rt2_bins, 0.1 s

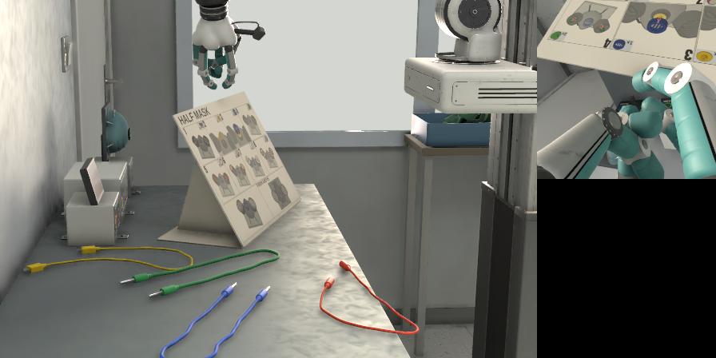R 574 -117 304, -8 -35 -93, 96 21 -16, 21, tips 0 30 93, 21 -7 146, 13 19 147, 1 3 128, 17 5 111. Base. Camera 616 1827 515, -8 -97 -22, -100 8 1

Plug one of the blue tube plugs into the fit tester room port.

0 133 131 128 132 122 115 221 128 128 128 128 128 128 128 128 128 128 128 128 128 128 128 128 128 128
